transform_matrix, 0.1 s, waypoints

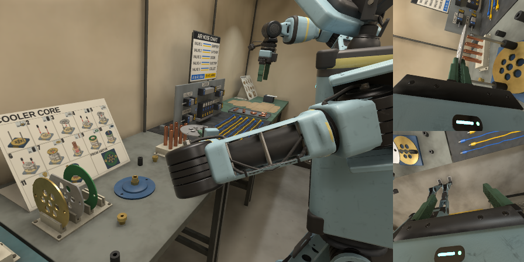R 339 -369 405, 0 0 -100, 0 -100 0, 110. L 478 -39 184, 71 -70 -1, -1 0 -100, 3. Base. Camera 115 758 493, 41 -85 -32, -88 -46 9
right matrix: 1.000 -0.002 0.001 0.339 -0.002 -1.000 -0.001 -0.369 0.001 0.001 -1.000 0.405; gripper: 0.110
left matrix: -0.700 -0.014 0.714 0.478 -0.714 -0.002 -0.701 -0.039 0.011 -1.000 -0.009 0.184; gripper: 0.003
base: 0.000 0.000 0.000

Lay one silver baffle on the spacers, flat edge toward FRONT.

right matrix: 1.000 -0.002 0.004 0.339 -0.002 -1.000 0.001 -0.368 0.004 -0.001 -1.000 0.405
left matrix: -0.703 -0.008 0.712 0.477 -0.712 0.001 -0.703 -0.039 0.004 -1.000 -0.006 0.178; gripper: 0.000
